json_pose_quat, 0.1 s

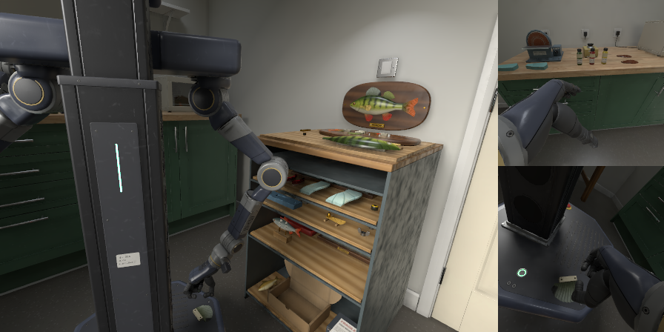R 39 -168 321, -9 2 -100, 13 99 1, 11, tips 17 27 106, 18 64 107, 6 43 74, -10 40 66, -21 39 59. L 399 319 962, 51 -39 -76, -77 -61 -21, 96, tips 15 12 123, 21 -106 124, 4 -106 125, -13 -107 122, -28 -104 102. Base. Camera -683 -112 1010, 92 -28 -26, -28 -96 4
{"right": {"position": [0.039, -0.168, 0.321], "rotation": [0.048, -0.066, -0.997, -0.007], "gripper": 0.011, "thumb": [0.017, 0.027, 0.106], "index": [0.018, 0.064, 0.107], "middle": [0.006, 0.043, 0.074], "ring": [-0.010, 0.040, 0.066], "little": [-0.021, 0.039, 0.059]}, "left": {"position": [0.399, 0.319, 0.962], "rotation": [0.055, 0.830, -0.440, 0.339], "gripper": 0.096, "thumb": [0.015, 0.012, 0.123], "index": [0.021, -0.106, 0.124], "middle": [0.004, -0.106, 0.125], "ring": [-0.013, -0.107, 0.122], "little": [-0.028, -0.104, 0.102]}, "base": [0.000, 0.000, 0.000]}

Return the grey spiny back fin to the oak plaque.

{"right": {"position": [0.038, -0.167, 0.316], "rotation": [0.035, 0.013, -0.999, -0.004], "gripper": 0.013, "index": [0.017, 0.067, 0.107], "ring": [-0.010, 0.040, 0.067], "little": [-0.021, 0.039, 0.060]}, "left": {"position": [0.400, 0.319, 0.962]}}
